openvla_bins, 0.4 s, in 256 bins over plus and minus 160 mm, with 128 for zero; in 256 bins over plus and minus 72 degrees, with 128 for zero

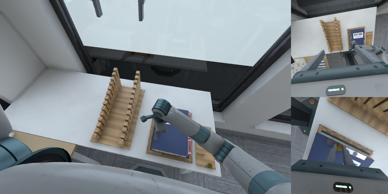R 71 202 761, 0 58 81, -11 -81 58, 24. L -82 -263 385, 0 58 81, 98 16 -12, 128. Base. Head 12 54. Camera 818, 0 -58 -82

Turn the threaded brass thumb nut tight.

128 128 128 128 128 128 67 128 128 128 128 128 128 255 128 128 128 128 128
